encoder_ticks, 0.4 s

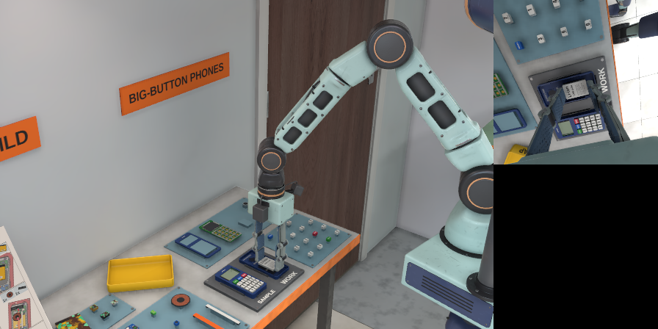R joints -27 35 11 110 -10 36 -56, 404 273 38, -1 0 -100, -98 -17 0, 47. Torso joints 352. Base. Camera -467 1121 898, 67 -59 -44, -66 -75 0
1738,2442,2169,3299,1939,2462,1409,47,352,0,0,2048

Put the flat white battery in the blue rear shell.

1733,2449,2165,3299,1935,2455,1414,41,352,0,0,2048
